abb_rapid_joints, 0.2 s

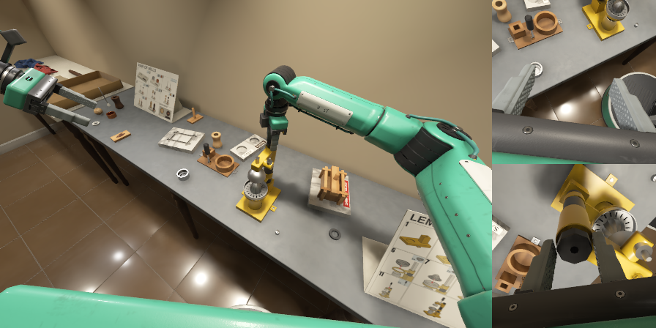R joints 85 18 -79 82 -96 99 138, 645 -34 287, 0 0 -100, -97 -26 0, 40. L joints 112 87 -94 98 -50 78 -51, 527 458 449, 31 -65 -69, -90 -43 0, 80. Torso joints 728. Base. Camera 135 10 700, 69 6 -72, 9 -100 0
T_ROB_R: MoveAbsJ [85.5,17.8,-78.8,81.6,-95.9,98.7,137.7], vmax, fine, tool0;
T_ROB_R: g_MoveTo 39.6;
T_ROB_L: MoveAbsJ [112.4,86.6,-94.3,98.5,-50.2,77.8,-50.5], vmax, fine, tool0;
T_ROB_L: g_MoveTo 80.2;
Set_torso [727.9];
Set_base [0.0,0.0,0.0];

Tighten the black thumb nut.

T_ROB_R: MoveAbsJ [84.5,17.7,-77.3,81.6,-97.0,99.8,143.6], vmax, fine, tool0;
T_ROB_R: g_MoveTo 45.5;
T_ROB_L: MoveAbsJ [112.4,86.7,-94.3,98.5,-50.2,77.8,-50.5], vmax, fine, tool0;
Set_base [0.1,0.1,0.0];
